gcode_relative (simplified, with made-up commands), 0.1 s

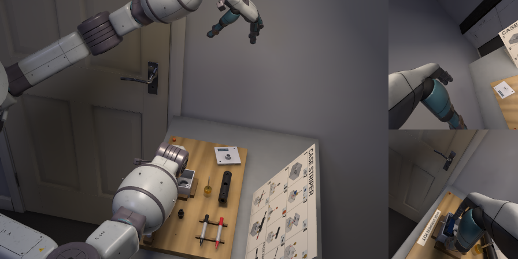R 732 -19 80, 5 12 -99, 37 92 13, 36, tips 21 19 153, 22 95 154, 9 56 79. L 939 194 477, -16 34 -93, -99 -4 15, 119, tips 21 14 152, 30 -130 154, 6 -130 154. Base. Camera 548 -1089 1157, 17 76 -63, 98 -17 6

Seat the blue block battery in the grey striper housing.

T1 G91 G1 X-0.3 Y-0.4 Z1.0 A1.2 B-0.3 C0.0 S19.1
